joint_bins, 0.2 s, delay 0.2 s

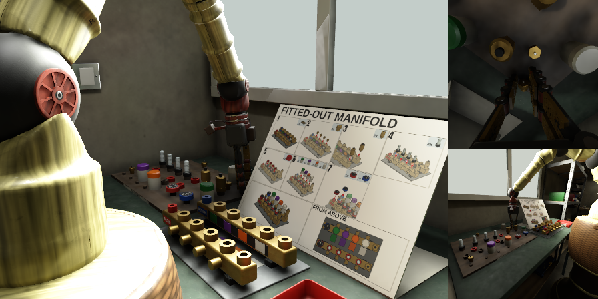R joints -47 35 27 76 -7 41 86, 500 466 883, 7 -5 -100, 56 83 0, 21. Torso joints 261. Base. Camera 104 -442 1215, 34 91 -22, 93 -36 -3

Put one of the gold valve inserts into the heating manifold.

128 127 128 128 128 129 128 27 128 128 128 128
